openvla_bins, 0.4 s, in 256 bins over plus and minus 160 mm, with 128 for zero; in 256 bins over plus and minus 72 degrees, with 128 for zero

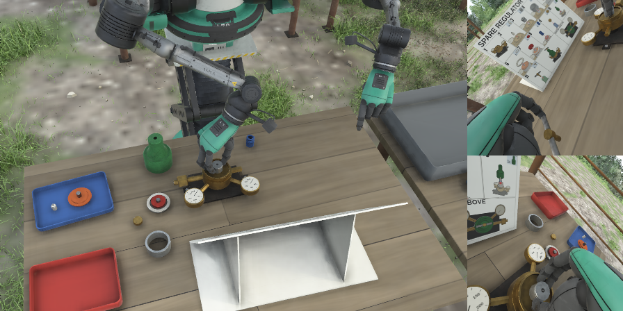R -44 23 1143, -4 65 76, -81 43 -40, 21, tips 15 27 124, 23 63 125, 6 62 125, -10 41 60, -21 40 54. L 349 -106 1206, -4 64 77, 32 -72 62, 43, tips 15 -8 125, 15 -85 125, 6 -45 63, -10 -43 56, -22 -42 51. Base. Camera 982, 4 -64 -76

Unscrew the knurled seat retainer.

128 127 128 132 75 64 15 128 130 127 128 126 127 128 126 127 128 129 126 127 129 126 128 128 128 128 128 128 73 128 128 128 128 128 128 128 128 128 128 128 128 128 128 128 128 128 128
